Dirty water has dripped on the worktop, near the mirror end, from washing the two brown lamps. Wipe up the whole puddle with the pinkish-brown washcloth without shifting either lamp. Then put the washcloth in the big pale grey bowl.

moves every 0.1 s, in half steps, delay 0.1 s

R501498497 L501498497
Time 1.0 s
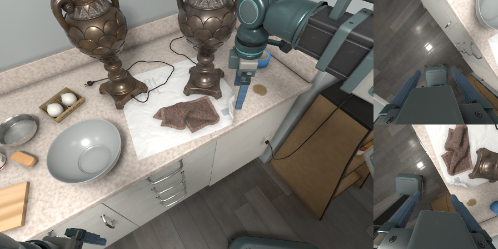C555 R532610353500600500510500600080e549547333 L454610247500600500509500600080e477547237

R500498504501502502500
R498496516501506504500
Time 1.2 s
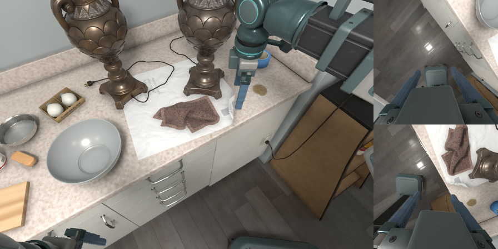C555 R532610353500600500510500600080e549547333 L454610247500600500509500600080e477547237

R489496532501512508500 L504498499
R477496546503518512500
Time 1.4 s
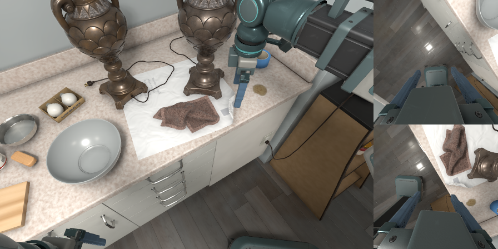C555 R531610355498600500513500599080e549547334 L454610247500600500509500600080e477547237

R460494552504522516500
R440492550505522519500
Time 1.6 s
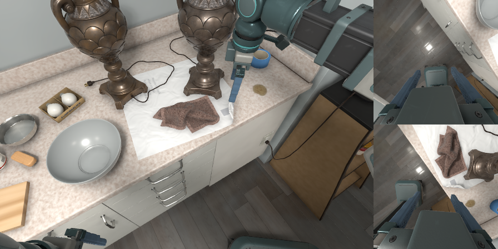C555 R526610362492600502522500598080e548547340 L454610247500600500509500600080e477547237

R423490544507522523500
R410488533507520523500
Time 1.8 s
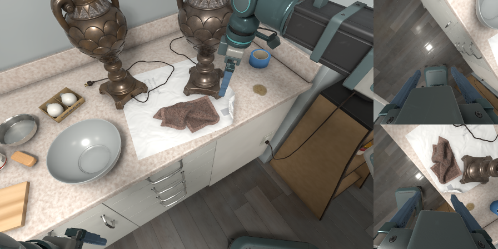C555 R521610366486599504528500596080e547547342 L454610247500600500509500600080e477547237

R407486530509520522500
R410482533509520522500
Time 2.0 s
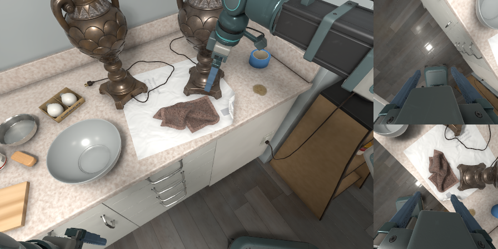C555 R511609369479597508535500594080e542547344 L454610247500600500509500600080e477547237

R425482538509522522500
R442482542510522520500
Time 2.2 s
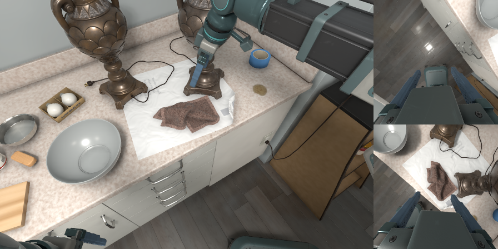C555 R502607373472595513542500591080e537547345 L454610247500600500509500600080e477547237

R460484541508518514500
R477488535506512510500
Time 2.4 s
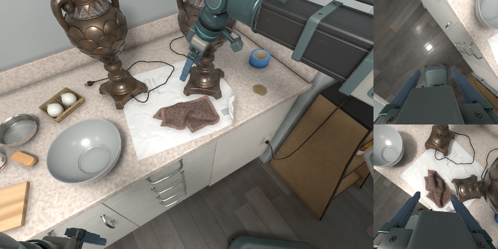C555 R496606378468593518549500587080e534547347 L454610247500600500509500600080e477547237

R491490521504508505500
hold
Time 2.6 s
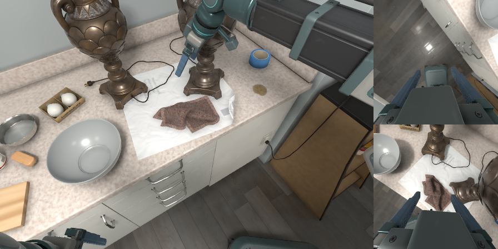C555 R494605381466592521552500585080e533547348 L454610247500600500509500600080e477547237

hold
hold
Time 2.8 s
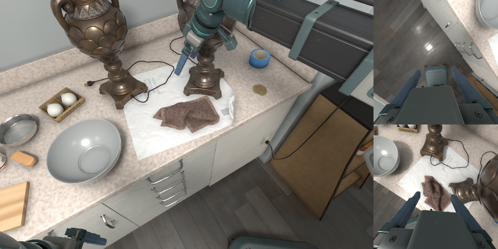C555 R493605382466591522553500585080e533548349 L454610247500600500509500600080e477548237

R504498499 L501500497
R504506499e501510502 L502508499e500510500
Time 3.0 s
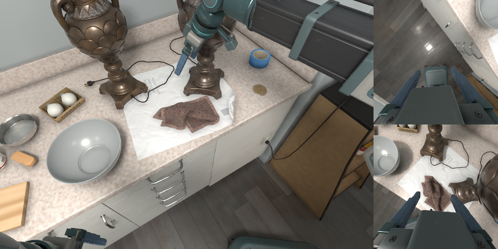C555 R493605382466591522553500585080e533548349 L454611247500600500509500600080e477548237

R502520499e501524502 L502520499e500524500
R501532497e500536500 L504534499e502536499
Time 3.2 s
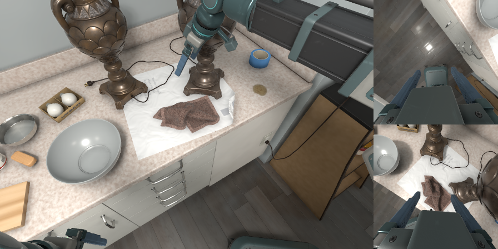C555 R494606382466591522553500585080e533548349 L454612247500600500509500600080e477548237

R501544497e498542501 L503544497e502542499
R503552497e497546503 L503554497e500546500
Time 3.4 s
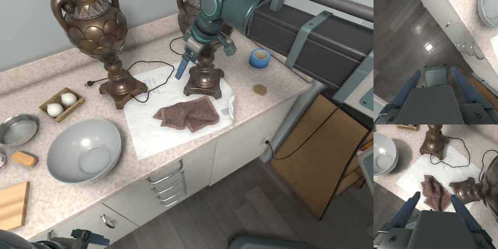C555 R493612382466591522553500585080e532554349 L454617247500600500509500600080e477554237

R503554497501500502500e495546504 L501556497e500546500
R503554497e497546503 L501556497e500546500
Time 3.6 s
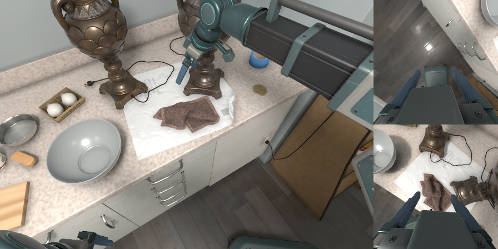C555 R493616382467592521553500585080e532557349 L454621247500600500509500600080e477557237

R503552497e499546503 L501554497e500546500
R502554499e497546503 L503556497e500546500
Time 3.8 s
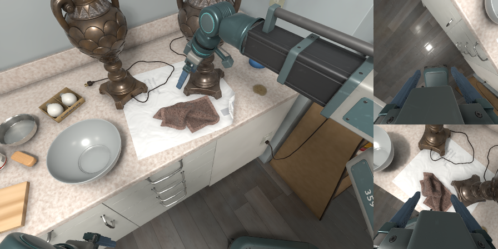C555 R493621382467592521553500585080e532562349 L454626247500600500509500600080e477562237

R502552499e499546503 L504556499e500546500
R502550499e500546500 L502554499e500546500
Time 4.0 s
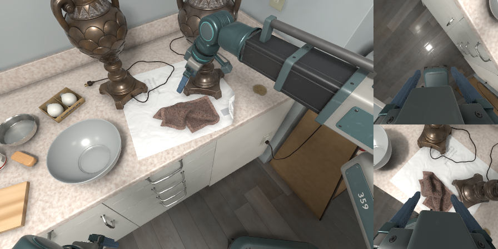C555 R493626382467592521553500585080e532567349 L454631247500600500509500600080e477567237

R503552497e498546501 L502556499e500546500
R503554497e498546501 L501558497e500546500
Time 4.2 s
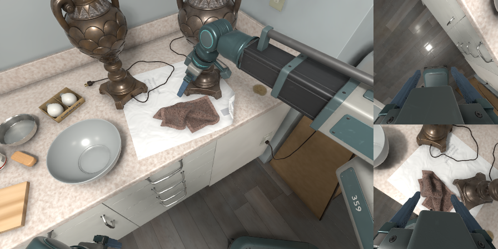C555 R493632382467592521553500585080e532574349 L454637247500600500509500600080e477574237

R503552497e498546501 L503554497e502546499
R502552499e499546503 L503556497e502546499
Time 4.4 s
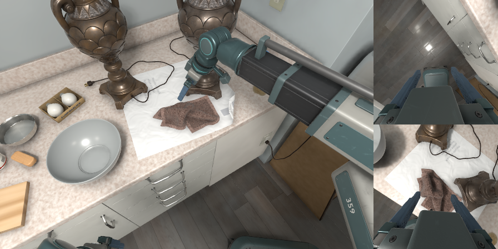C555 R493637382467592521553500585080e532579349 L454642247500600500509500600080e477579237

R502552499e499546503 L504556499e500546500
R502552499e498546501 L502554499e500546500
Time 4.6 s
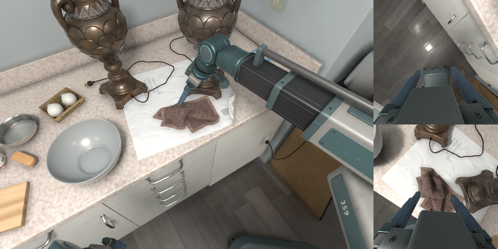C555 R493641382467592521553500585080e532582349 L454646247500600500509500600080e477582237

R503548497e500546500 L502552499e500546500
R503542497e505546496 L501544497e500546500
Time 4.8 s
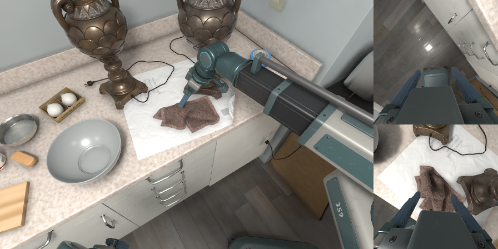C555 R493646382467592521553500585080e532587349 L454651247500600500509500600080e477587237

R503530497e505536496 L501532497e500536500
Re502518499 L501514497e500518500
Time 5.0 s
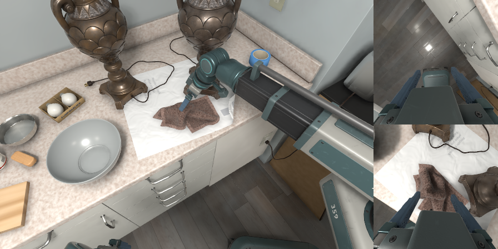C555 R494651382465591522553500585080e533594349 L454657247500600500509500600080e477594237

R502498499
hold
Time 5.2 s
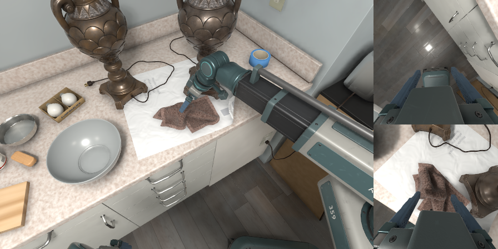C555 R494652382465591522553500585080e533594349 L454657247500600500509500600080e477594237

hold
hold
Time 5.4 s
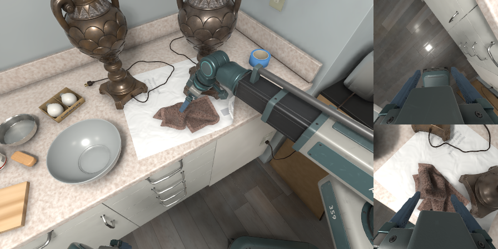C555 R494651382465591522553500585080e533594349 L454657247500600500509500600080e477594237

R501498497 L504500499
R501508497e498512501 L504508499e502512499
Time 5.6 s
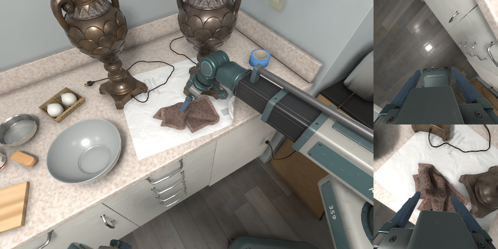C555 R494651382465591522553500585080e533594349 L454657247500600500509500600080e477594237

R501524497e498526501 L502524499e500526500
R502540499e497540503 L501540497e500540500
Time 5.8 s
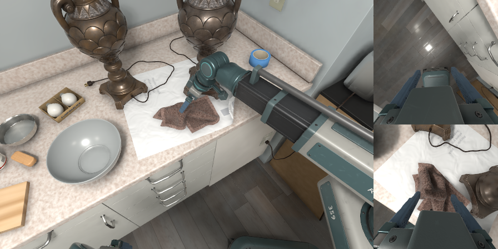C555 R494654382465591522553500585080e533596349 L454659247500600500509500600080e477596237

R502552499e495546504 L501552497e500546500
R504556499e493546505 L501556497e500546500
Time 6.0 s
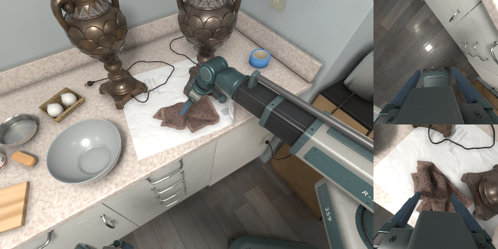C555 R493659382466591522553500585080e532601349 L454664247500600500509500600080e477601237

R503556497e495546504 L502558499e500546500
R501552497e496546501 L502556499e500546500
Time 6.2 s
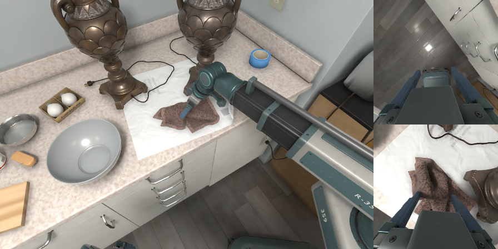C555 R494664382467592521553500585080e532607349 L454669247500600500509500600080e477607237

R501546497e500546500 L504550499e502546499
R501534497e505540496 L503538497e502540499
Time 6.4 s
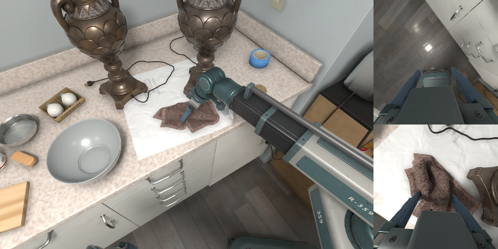C555 R493669382466592521553500585080e532612349 L454674247500600500509500600080e477612237

R504516499
hold
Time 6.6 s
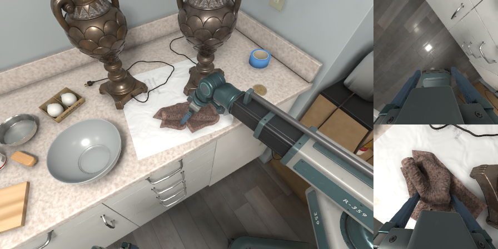C555 R493672382465591522553500585080e533615349 L454677247500600500509500600080e477615237

L502494499
hold
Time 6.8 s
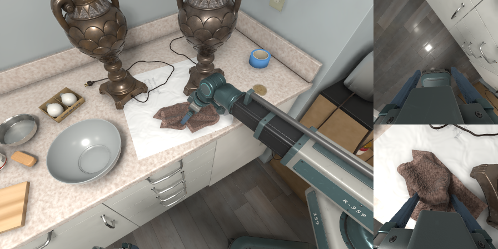C555 R494672382465591522553500585080e533614349 L454677247500600500509500600080e477614237

hold
hold
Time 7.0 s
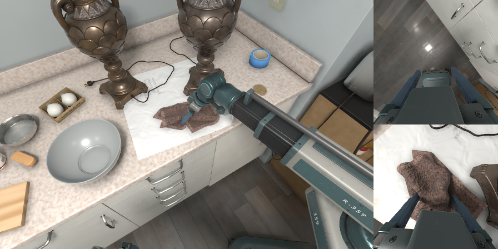C555 R494672382465591522553500585080e533614349 L454677247500600500509500600080e477614237

hold
hold
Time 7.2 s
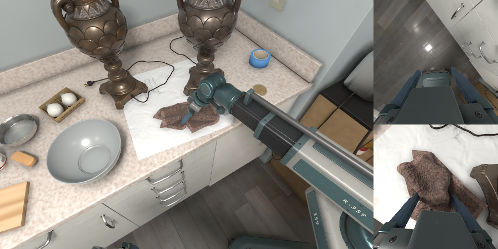C555 R494672382465591522553500585080e533614349 L454677247500600500509500600080e477614237

R501498497500500500460
R501498497500500500460
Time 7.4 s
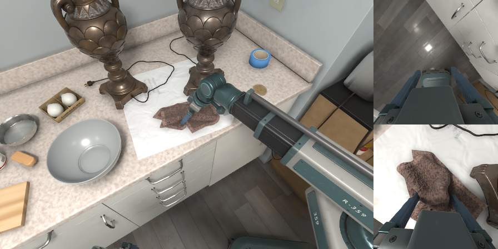C555 R494672382465591522553500585080e533614349 L454677247500600500509500600080e477614237

R502498499500500500460
hold
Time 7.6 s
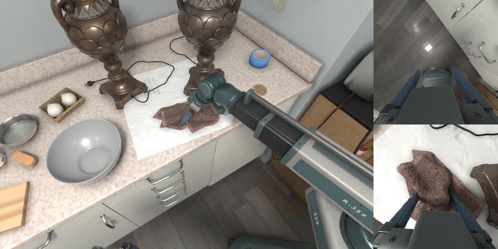C555 R494672382465591521553500585075e533614349 L454677247500600500509500600080e477614237

R502496499502500499460
R501496497502500499490
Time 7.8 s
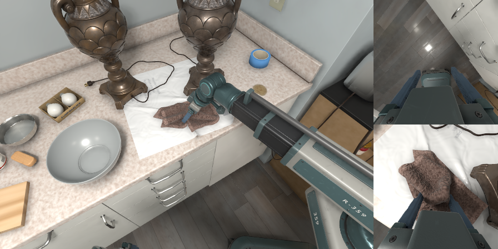C555 R494672382465591522553500585046e533614349 L454677247500600500509500600080e477614237

R501496497500500500490
R502498499500500500490
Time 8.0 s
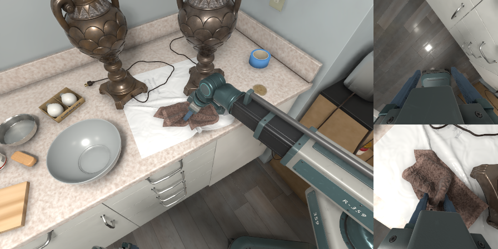C555 R493672382465591522553500585036e533614349 L454677247500600500509500600080e477614237

R502498499500500500490
R502496499500500500490
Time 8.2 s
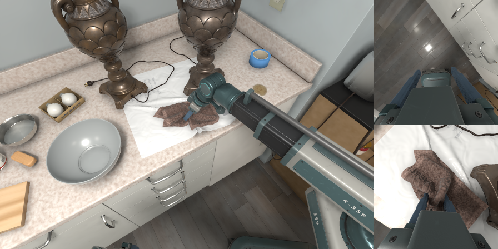C555 R493672382466591522553500585046e533614349 L454677247500600500509500600080e477614237

R502496499500500500490
R504496499500500500490
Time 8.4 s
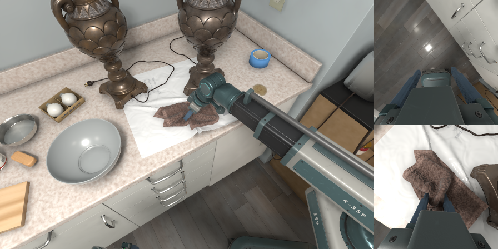C555 R493672382465591521553500585034e533614349 L454677247500600500509500600080e477614237

R501496497500500500490
R501496497500500500490
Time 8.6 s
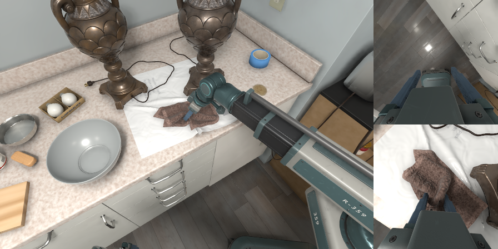C555 R494672382465591521553500585037e533614349 L454677247500600500509500600080e477614237

R501496497502500499490
R502496499502500499490
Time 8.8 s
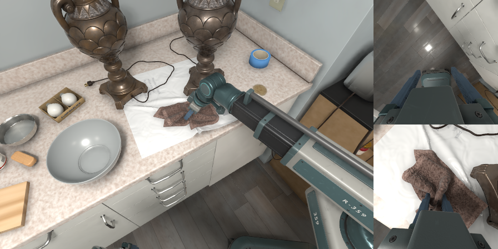C555 R493672382465591521553500585025e533614349 L454677247500600500509500600080e477614237

R502498499500500500490
R502498499500500500490
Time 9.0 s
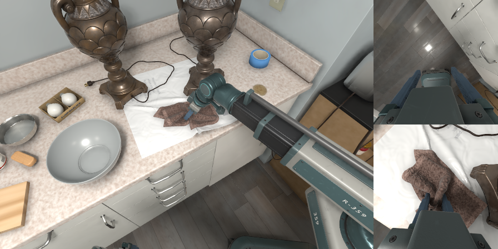C555 R493672382466591522553500585022e533614349 L454677247500600500509500600080e477614237

R502498499500500500490
R502496499500500500490
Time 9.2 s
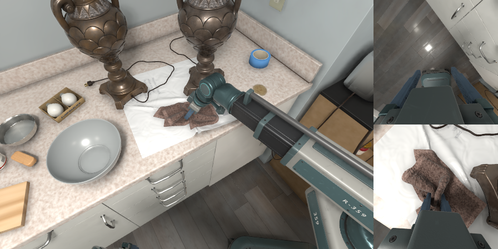C555 R493672382466591522553500585021e532614349 L454677247500600500509500600080e477614237

R502496499500500500490
R502496499500500500490
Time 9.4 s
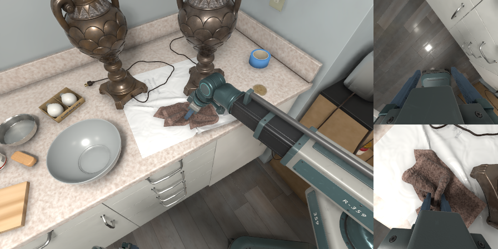C555 R494672382466591522553500585019e533614349 L454677247500600500509500600080e477614237

R501496497500500500491
R501496497500500500491
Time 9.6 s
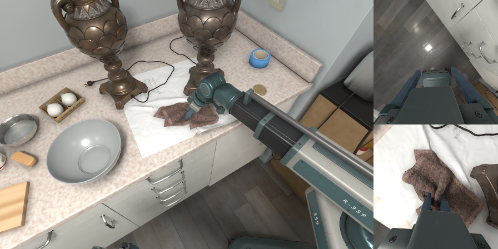C555 R493672382466591522553500585019e533614349 L454677247500600500509500600080e477614237

R502496499500500500491
hold
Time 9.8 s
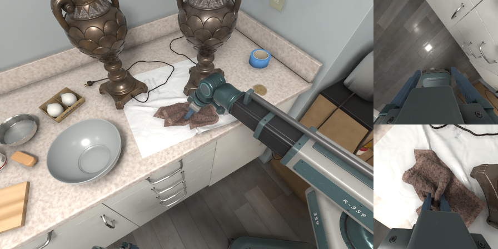C555 R493672382466591522553500585019e533614349 L454677247500600500509500600080e477614237

hold
hold
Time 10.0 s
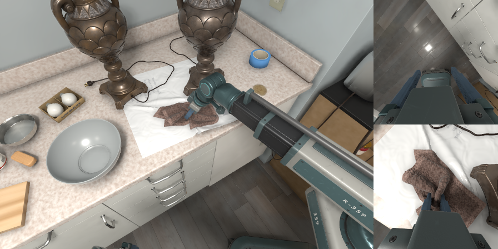C555 R494672382465591521553500585018e533614349 L454677247500600500509500600080e477614237

hold
hold
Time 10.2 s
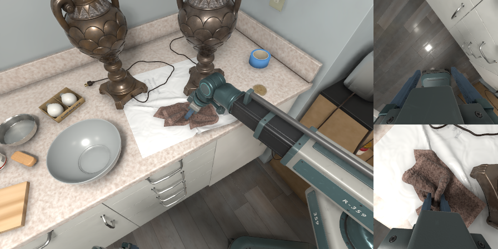C555 R494672382465591521553500585018e533614349 L454677247500600500509500600080e477614237

hold
hold
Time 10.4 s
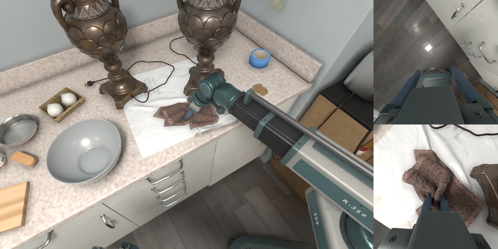C555 R494672382465591521553500585018e533614349 L454677247500600500509500600080e477614237

R501494497 L501494497
R501484497e501488497 L501486497e500488500
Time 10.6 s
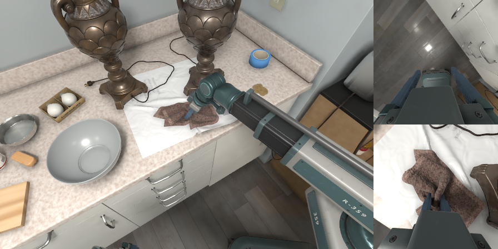C555 R493672382466591521553500585018e533614349 L454677247500600500509500600080e477614237

R502472499e502476499 L502472499e500476500
R504458499e502464499 L502458499e500464500
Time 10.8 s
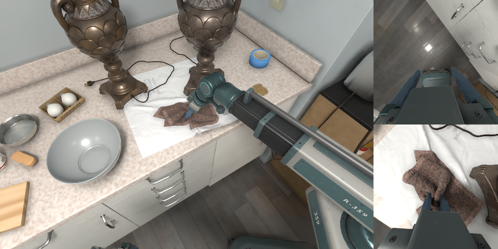C555 R493669382466591521553500585018e532612349 L454675247500600500509500600080e477612237

R504446499e505456496 L502446499e500456500
R501436497e508454493 L501436497e500454500
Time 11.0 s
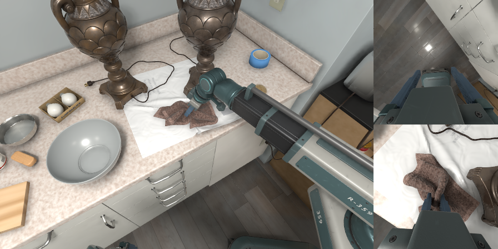C555 R494665382465591522553500585018e533607349 L454670247500600500509500600080e477607237

R501436497e507454495 L501438497e500454500
R501438497e505454496 L503436497e502454499
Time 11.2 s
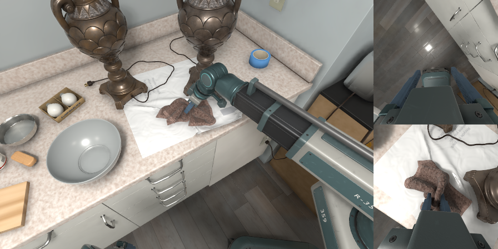C555 R493659382464591522553500585018e533602348 L454665247500600500509500600080e477602237

R502442499e502454499 L504438499e502454499
R502440499e502454499 L502438499e500454500
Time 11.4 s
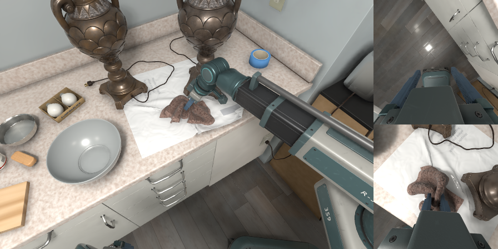C555 R493655382464591522553500585018e533599348 L454661247500600500509500600080e477599237

R503440497e503454497 L502438499e500454500
R503440497e503454497 L501438497e500454500
